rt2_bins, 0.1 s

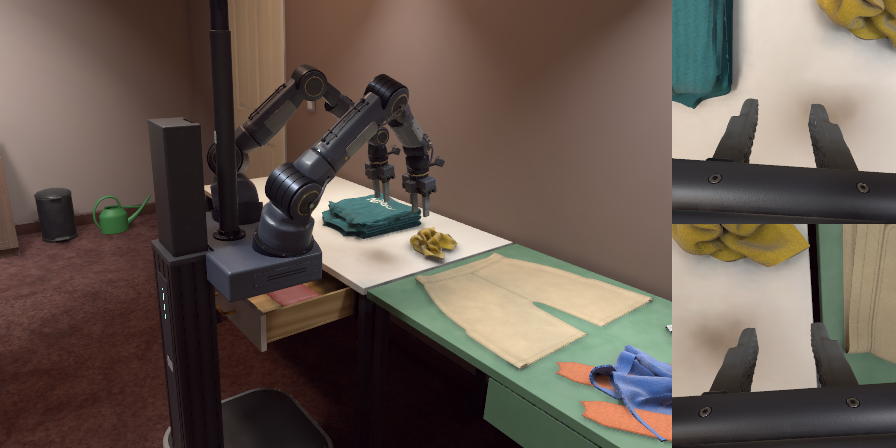R 596 -102 972, 17 0 -98, 0 -100 0, 42. L 595 98 971, 17 0 -98, 0 -100 0, 40. Base. Camera -540 -1274 1491, 53 78 -33, 83 -56 2

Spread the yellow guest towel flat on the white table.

0 128 128 128 128 128 128 158 128 128 128 128 128 128 162 135 123 128
